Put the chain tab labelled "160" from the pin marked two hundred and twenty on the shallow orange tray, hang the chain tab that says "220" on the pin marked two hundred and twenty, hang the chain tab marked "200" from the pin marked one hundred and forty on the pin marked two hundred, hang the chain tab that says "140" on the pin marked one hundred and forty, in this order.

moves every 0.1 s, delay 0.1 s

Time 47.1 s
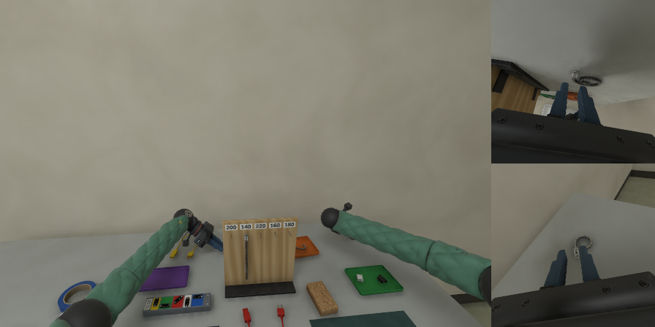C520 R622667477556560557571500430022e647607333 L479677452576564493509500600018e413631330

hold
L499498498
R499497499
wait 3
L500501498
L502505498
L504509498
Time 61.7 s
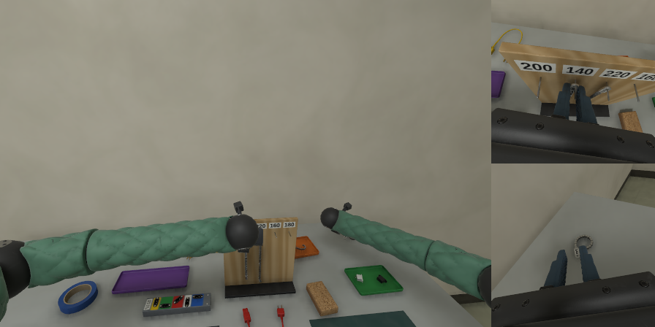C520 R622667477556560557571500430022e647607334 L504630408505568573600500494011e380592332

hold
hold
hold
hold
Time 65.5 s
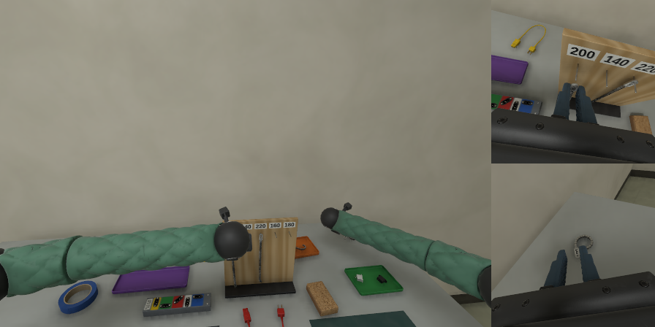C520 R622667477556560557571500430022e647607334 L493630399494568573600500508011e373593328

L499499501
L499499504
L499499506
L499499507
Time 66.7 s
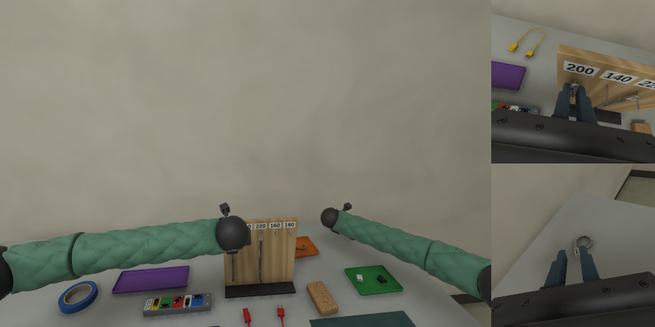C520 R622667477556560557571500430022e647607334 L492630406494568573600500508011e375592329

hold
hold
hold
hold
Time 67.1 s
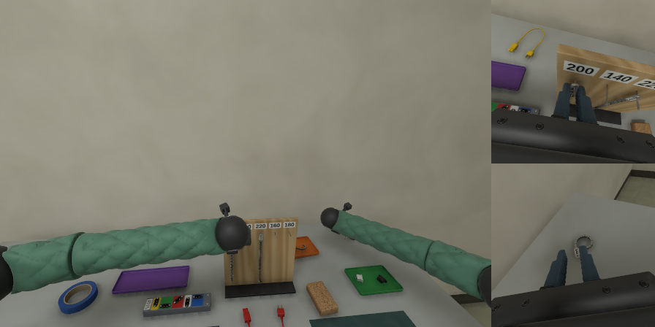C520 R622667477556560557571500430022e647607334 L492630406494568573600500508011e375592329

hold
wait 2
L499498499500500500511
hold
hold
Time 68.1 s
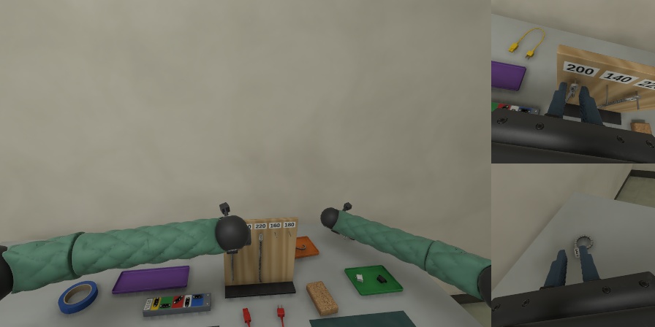C520 R622667477556560557571500430022e647607334 L492630406494568573600500508022e375592329

hold
R501502500499500501495 L500498492
R503508501 L500496484
R504514503498500501500 L499494476
R505516503498500502500 L495493472
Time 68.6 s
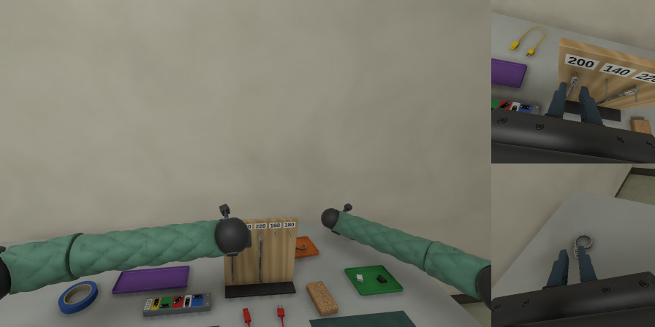C520 R623670478556561556571500430017e646607334 L493629402494568573600500508022e374592329

R505513503 L483494473e485505489
R504510501499500502500 L471495474
R501505501 L461495475499499500500
R500501500 L454495473
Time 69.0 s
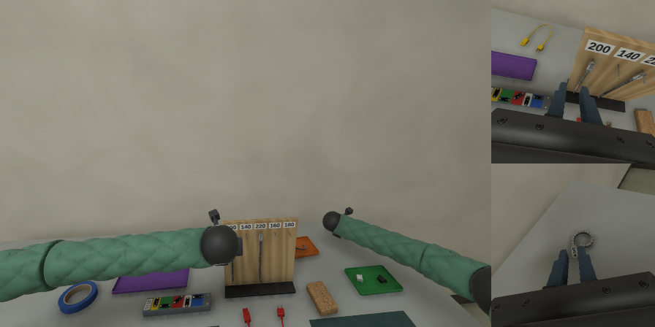C520 R625676480554564555571500430017e644610335 L485627391494568573600500508022e367592324

R499500499 L452495472
L452495472499500500500
L453495473
L453495474499499500500
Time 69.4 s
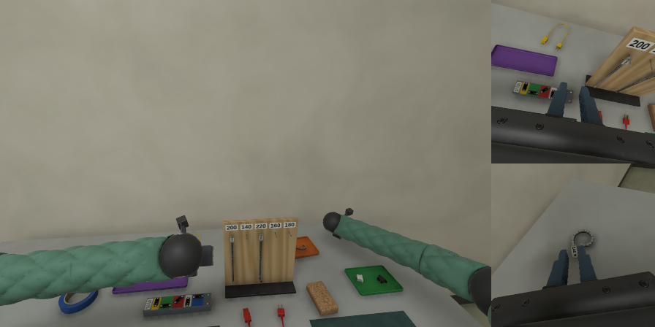C520 R626677480554564555571500430017e644610335 L465626380494569572600500508022e350589310

L454496474
L453496473499499500500
L454496474
L458495476
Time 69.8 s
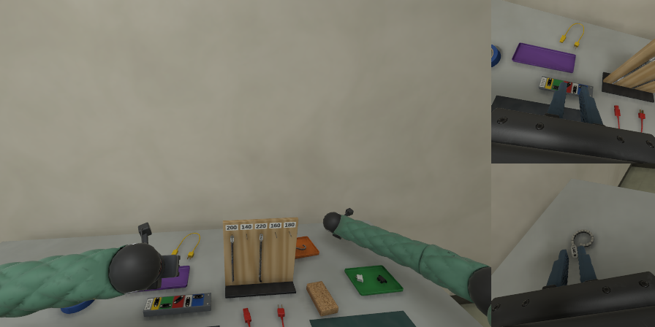C520 R626677480554564555571500430017e644610335 L446624370493570571600500509022e333586291

L467496481499499500500
L475497486
L484498491
L491499495
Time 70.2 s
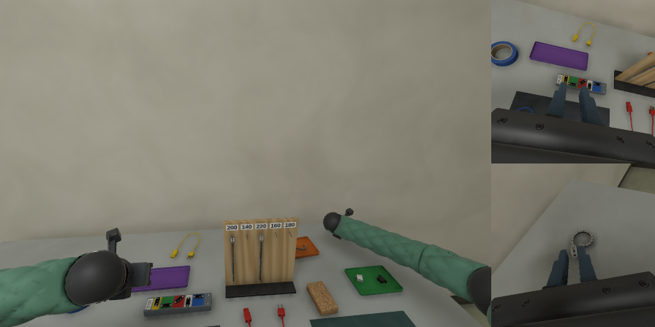C520 R626677481554564555571500430017e644610336 L434623363493570571599500510022e323583274

L496499497
hold
hold
R501501500
R502504501
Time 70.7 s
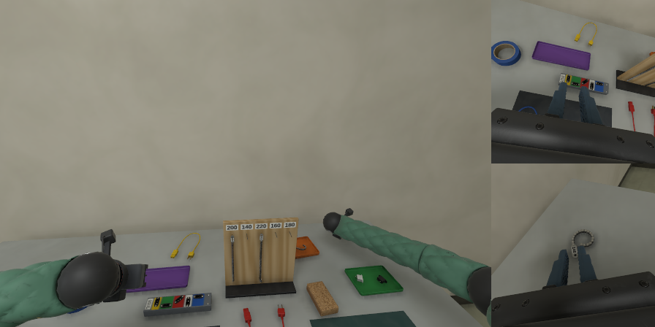C520 R626677481554564555571500430017e644610336 L432623362492571570599500510022e322583271

R503509503
R504511504
R505511504
R505507504
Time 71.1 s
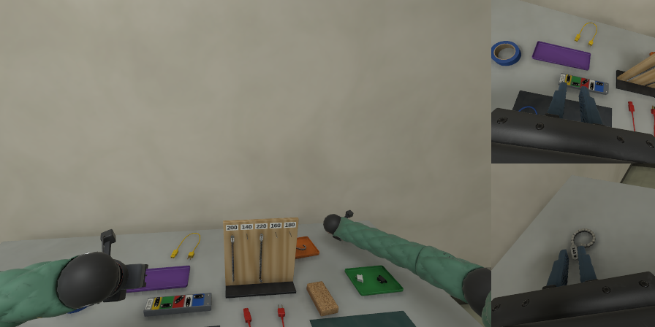C520 R628681482554564555571500430017e642612337 L432623362492571570599500510022e322583271

R503503503
R502500502 L499498498
R501499500
hold
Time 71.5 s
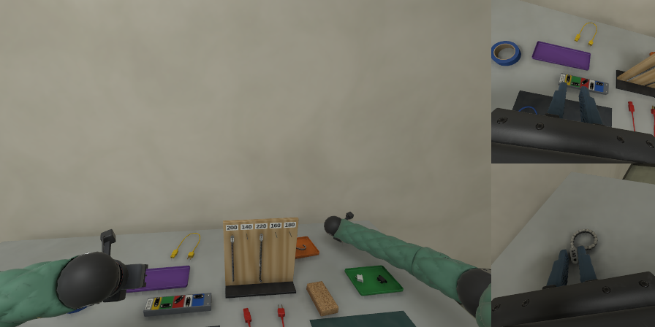C520 R629684484554564555571500430017e640613338 L432623362492571570599501510022e322583271

hold
R500498499500500500483
hold
hold
hold
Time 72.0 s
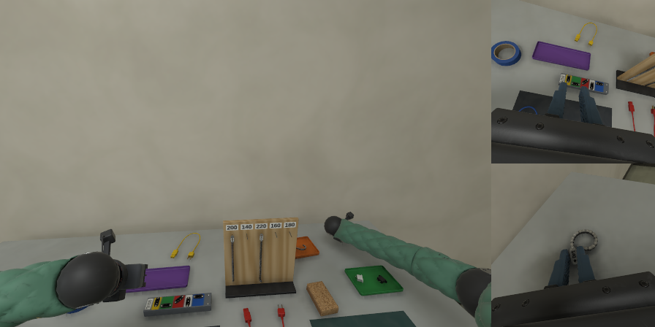C520 R629684484554564555571500430011e640613338 L432623362492571570599500510022e322583271

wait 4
R499490499
R499481498499499499500
R499469497498497498500
R499459496496493496500
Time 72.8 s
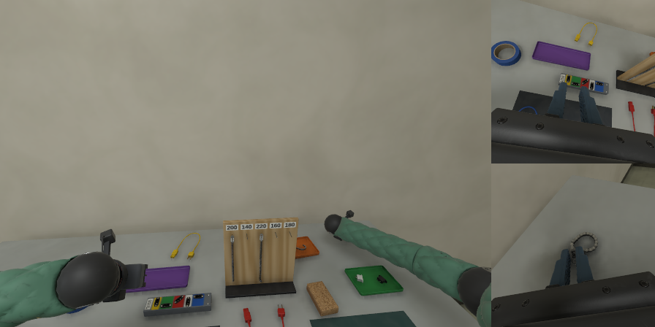C520 R629680484554564555572499430011e641612337 L432623362492571570599501510022e322583271

R497449495492487493500e511475501
R496445494489481489500e514470500
R495443493488478487500
R495445491488478487500
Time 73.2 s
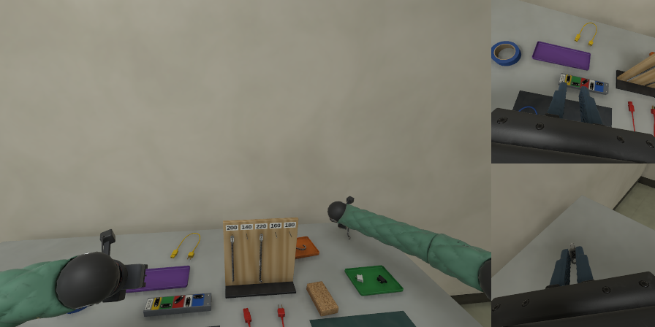C520 R628662482551565557582485445011e649601335 L432623362492571570599501510022e322583271

R492447487488478486500
R490453482488477486500
R486461476488477485500
R483468470488476485500
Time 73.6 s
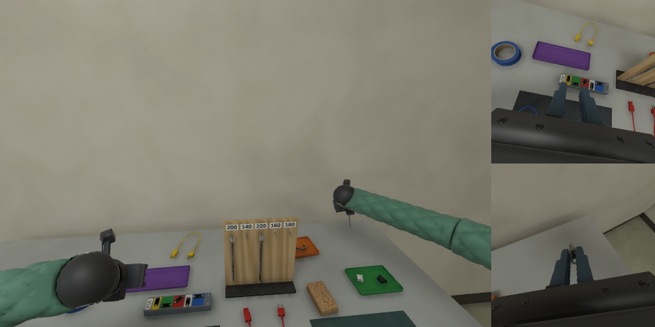C520 R625641478544565561589460478011e658590330 L432623362492571570599501510022e322583271

R478478463489477485500
R476485458490477485500
R472492453490477484500e515488484
R471496452490478485500
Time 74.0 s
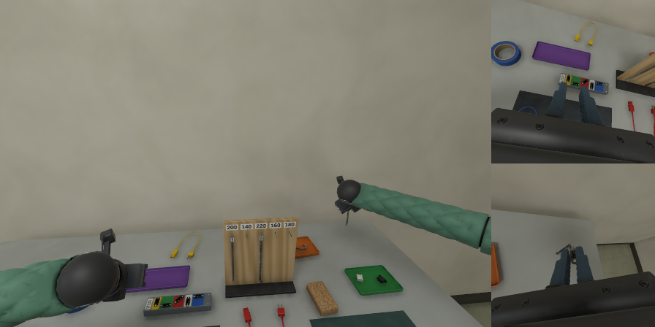C520 R617631463537566565579440515011e667583322 L432623362492571570599501510022e322583271

R470498451491478485500
R471499451491478485500
R471498450492477484500
R471498451492477484500
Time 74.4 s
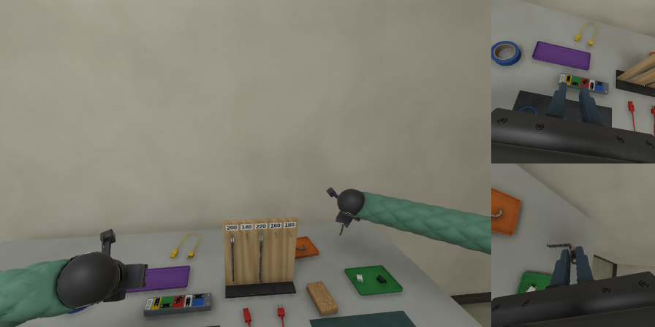C520 R606630443531567568554429545011e675579314 L432623362492571570599500510022e322583271

R471498450493477484500e507492490
R471497450493478484500e506492492
R469498451493477483500
R467499453493476483500
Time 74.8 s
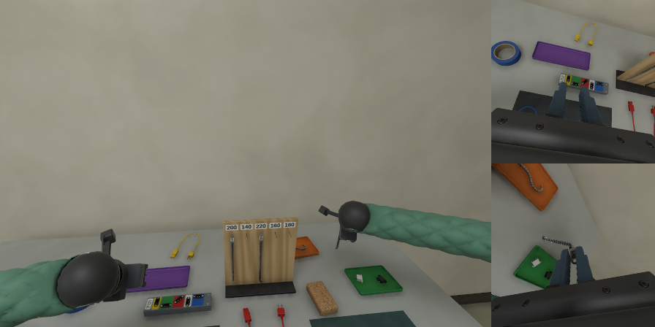C520 R594630423524567570518426565011e679575307 L432623363492571570599501510022e321583271

R464498457494477483500
R461498459495477483500
R458498464495476483500
R455498468495476483500
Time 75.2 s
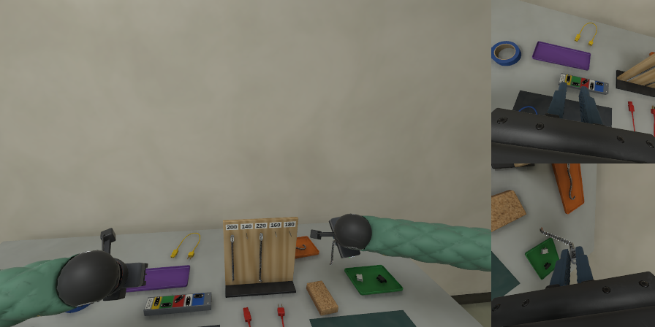C520 R580629405517568571477433570011e680574306 L432623363492571570599501510022e322583272

R452498473496476483500e481496529
R449498476496476482500
R448497481497477482500
R445498483497477483500
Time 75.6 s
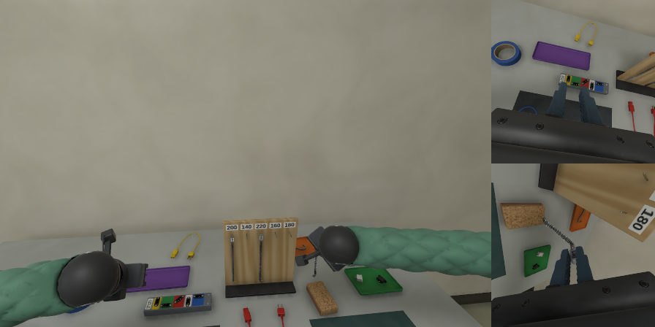C520 R561629394509569572438447559011e674573315 L432623363492571570599501510022e322583272

R444497485498476483500e462494544
R445497487498477483500
R445497487499477483500
R444498487499477483500
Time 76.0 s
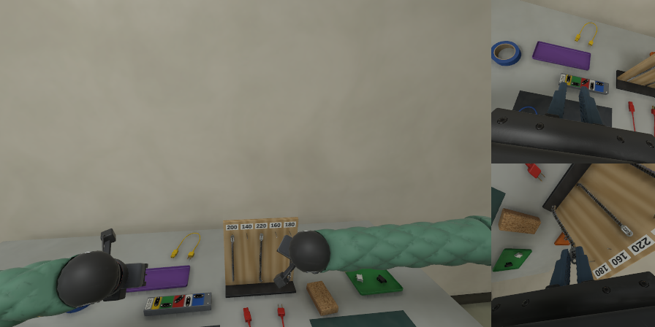C520 R541629388503570572414466538011e660571332 L432623363492571570599500510022e322583272

R446498489499477484500e453488539
R450497494500479485500
R460497506500483488500
R470498519500487492500
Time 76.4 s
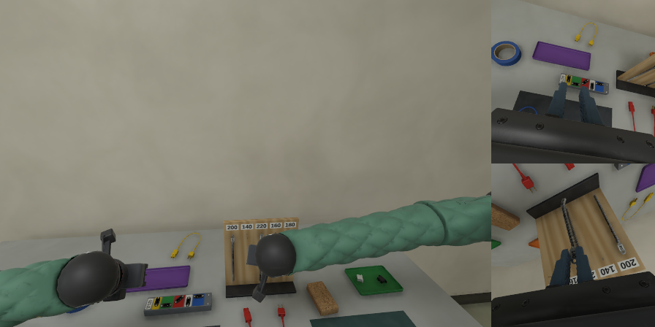C520 R516628383496570571400491504011e642566347 L432623362492571570599500510022e322583271

R485498529500493496500
R494498531
R499498526
R500499518
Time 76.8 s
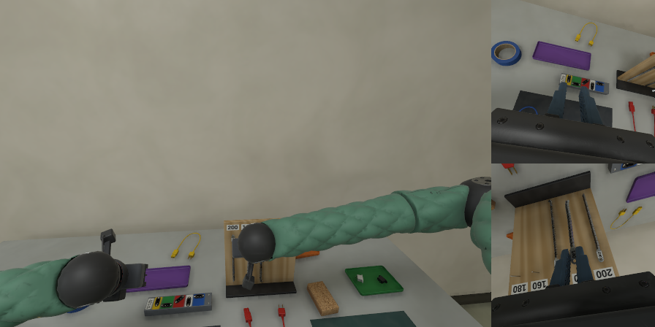C520 R507628394494571570400500491011e634563352 L433623362492571570599500510022e323583271

R500498511
R500498506
hold
hold
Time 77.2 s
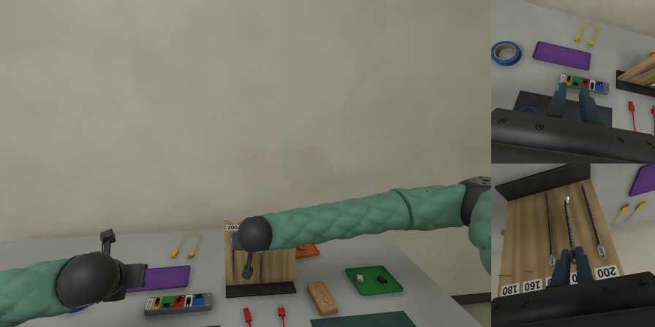C520 R507628400494571570400500492011e634563352 L432623362492571570599500510022e322583271

hold
hold
hold
R502499499
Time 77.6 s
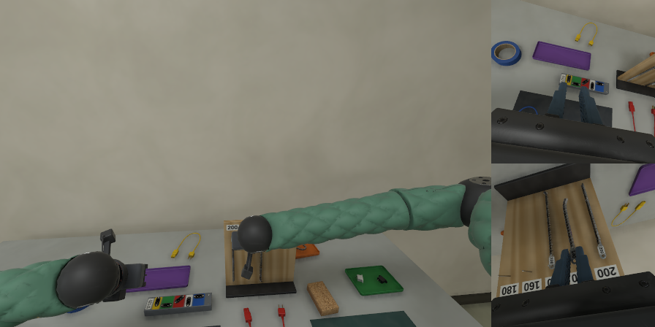C520 R507628400494571570400500492011e634564353 L432623362492571570599500510022e322583271

R503500499
hold
hold
hold
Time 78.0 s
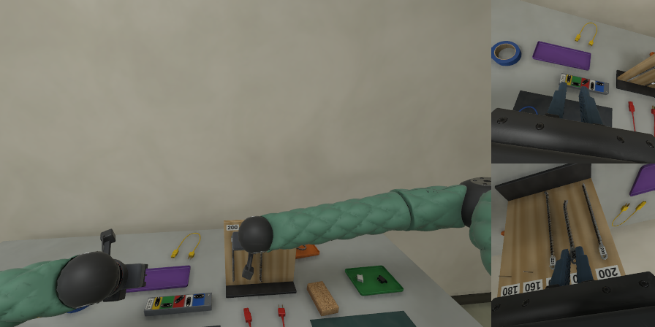C520 R507629400494571570400500491011e634564352 L432623362492571570599500510022e322583271

hold
hold
hold
hold
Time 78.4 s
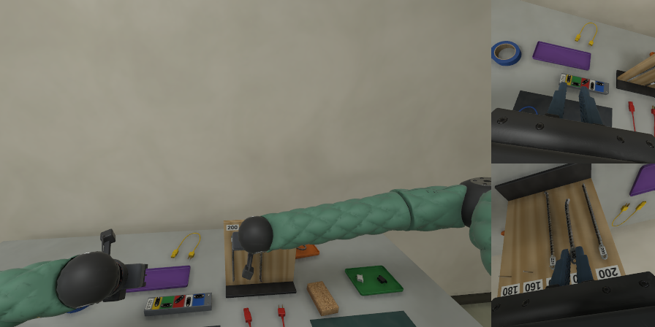C520 R507629400494571570400500492011e634564352 L432623362492571570599500510022e322583271

hold
hold
hold
hold
R500499501
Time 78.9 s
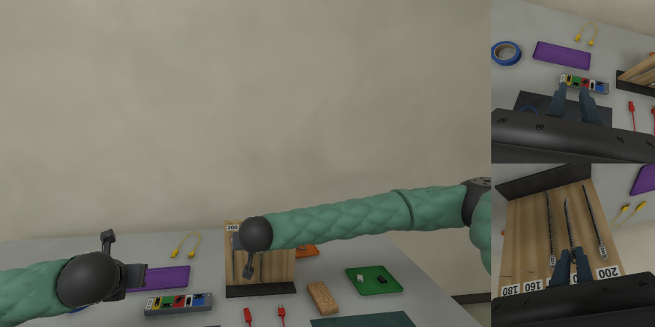C520 R507629400494571570400500492011e634564352 L432623362492571570599500510022e322583271

R499500503
R499500504
R499499505
R500498506
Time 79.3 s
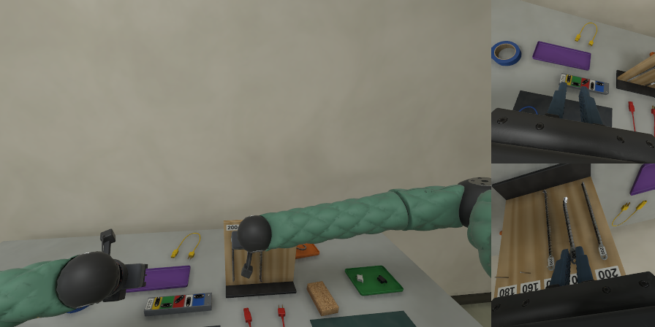C520 R507629402494571570400500492011e633564353 L432623362492571570599500510022e322583271

R500498507
R501499508e494498503
R500499509e495500503
R500499507e495500503
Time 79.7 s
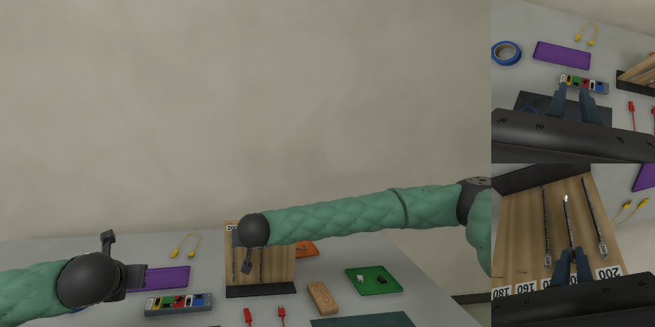C520 R506630405494571570400500492011e633564353 L432624362492571570599500510022e322583271

R501500504e496504502
Re496501502
R502501500
hold
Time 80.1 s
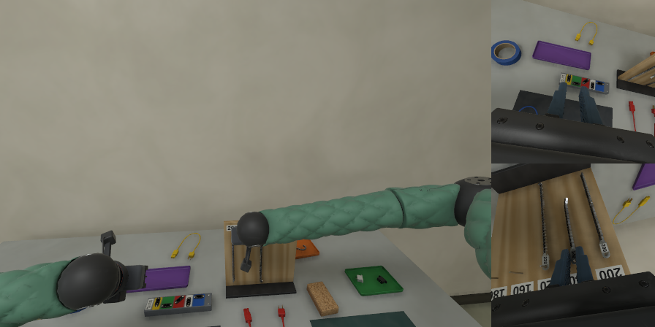C520 R506630407494571570400500492011e632565353 L432624362492571570599500510022e322584271

hold
R501498499
hold
hold
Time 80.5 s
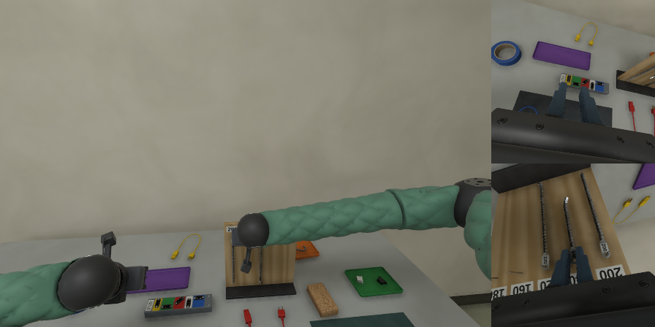C520 R506631407494571570400500492011e632565353 L432625362492571570599500510022e322584271

hold
hold
hold
hold
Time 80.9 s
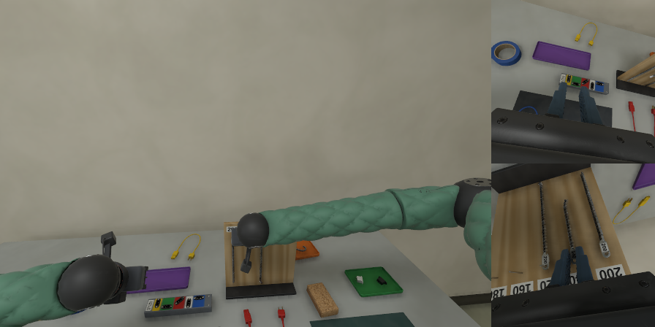C520 R506631407494571570400500492011e632565353 L432625362492571570599500510022e322584271

hold
R501499499500500500511
hold
hold
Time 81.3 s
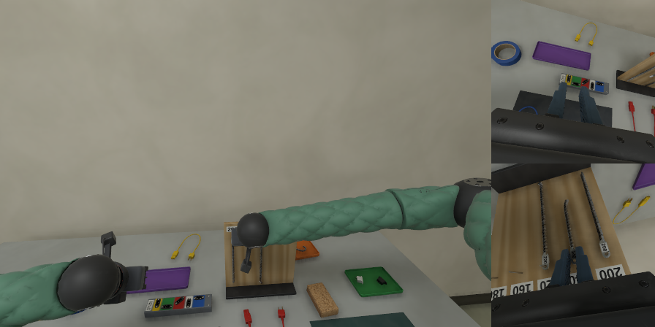C520 R506631407494571570400500492011e632565353 L432625362492571570599500510022e322584271

hold
hold
hold
R502497492500500500518
R502495485
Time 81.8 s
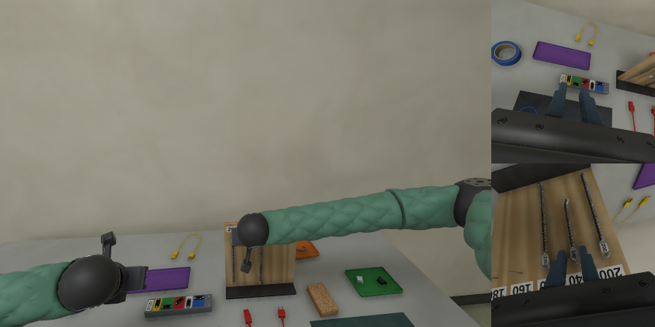C520 R506631407494571570400500492032e632565353 L432625362492571570599500510022e322584271

R503493475
R503490467
R504485460
R504481456
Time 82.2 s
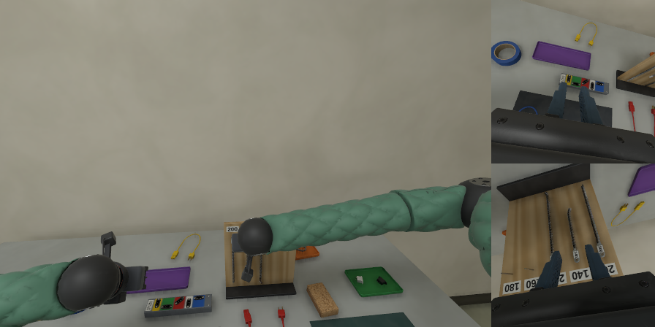C520 R507628396494571570400500491040e634564352 L432625362492571570599500510022e322584271

R504480458
R504483465
R503488474
R503492482
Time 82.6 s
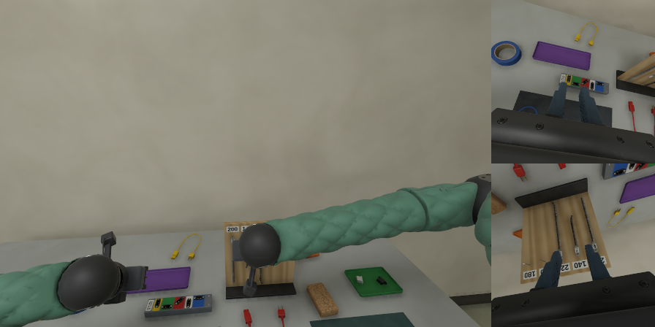C520 R508621381494571570400500491040e636561351 L432625362492571570599500510022e322584271

R502494489
R502495493
R501497496
hold
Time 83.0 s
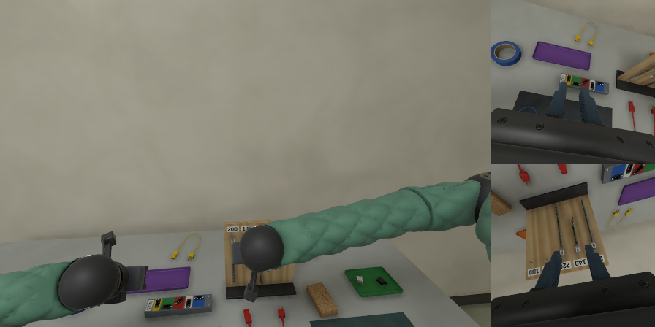C520 R509619377494571570400500492040e636560351 L432625362492571570599500510022e322584271

hold
hold
hold
hold
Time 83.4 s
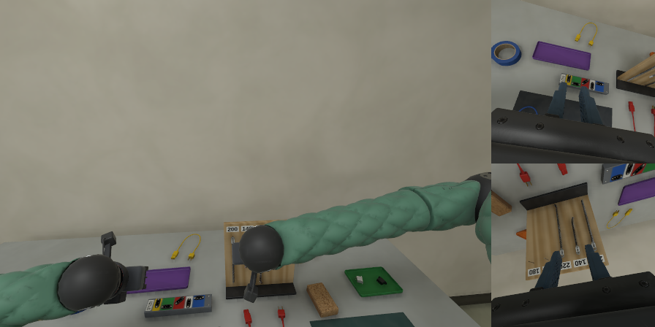C520 R509619376494571570400500492040e636560351 L432625362492571570599500510022e322584271

hold
hold
hold
hold
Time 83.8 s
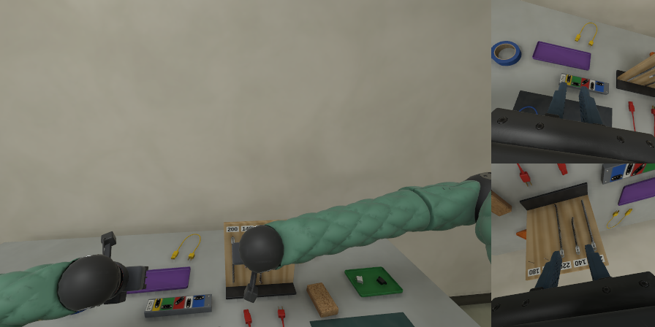C520 R509619376494571570400500492040e636560351 L432625362492571570599500510022e322584271

done
